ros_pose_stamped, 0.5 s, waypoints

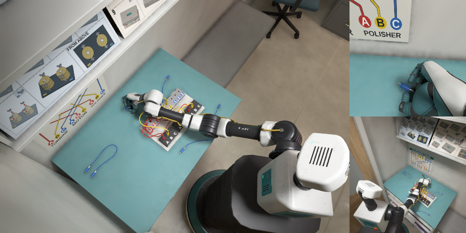R 736 -361 -2, 37 37 -85, 72 -69 1, 14, tips 17 27 107, 18 67 108, 7 43 75, -10 40 66, -22 39 60. Base. Camera 448 212 1272, 2 -41 -91, -99 -15 5
pose: {position: {x: 0.7358, y: -0.3614, z: -0.0021}, orientation: {x: -0.885, y: -0.376, z: -0.253, w: 0.104}}
gripper: {position: 0.0138}
thumb: {thumb_x: 0.0174, thumb_y: 0.0265, thumb_z: 0.1066}
index: {index_x: 0.0176, index_y: 0.0673, index_z: 0.1079}
middle: {middle_x: 0.0066, middle_y: 0.0435, middle_z: 0.0749}
ring: {ring_x: -0.0098, ring_y: 0.0402, ring_z: 0.0659}
little: {little_x: -0.0215, little_y: 0.0390, little_z: 0.0596}
base: {forward: 0.0000, left: 0.0000, turn_left: 0.000}

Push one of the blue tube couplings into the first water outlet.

pose: {position: {x: 0.7364, y: -0.3613, z: -0.0049}, orientation: {x: -0.885, y: -0.376, z: -0.253, w: 0.104}}
gripper: {position: 0.0070}
thumb: {thumb_x: 0.0177, thumb_y: 0.0317, thumb_z: 0.1063}
index: {index_x: 0.0177, index_y: 0.0623, index_z: 0.1079}
middle: {middle_x: 0.0066, middle_y: 0.0434, middle_z: 0.0749}
ring: {ring_x: -0.0098, ring_y: 0.0408, ring_z: 0.0651}
little: {little_x: -0.0210, little_y: 0.0392, little_z: 0.0591}
